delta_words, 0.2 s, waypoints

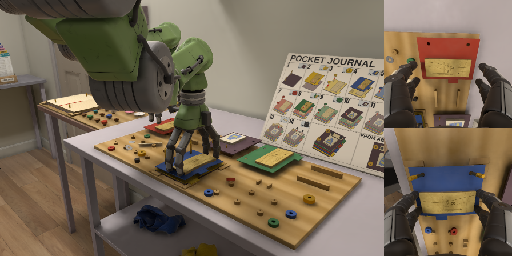R -2 343 739, 0 100 0, 71 0 70, 112, tips 18 -65 148, 18 63 147, -18 63 147, -18 -64 147. L -79 314 1049, 0 100 0, 70 0 71, 120, tips 18 68 147, 18 -68 147, -18 -68 147, -18 68 147. Base. Camera 1183, -1 33 94, 100 2 0

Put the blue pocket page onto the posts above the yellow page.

R right 1 up 2 open 5t500497499i500504500m500504500r500497500 L right 0 close 1t500500500i500500500m500500500r500500500
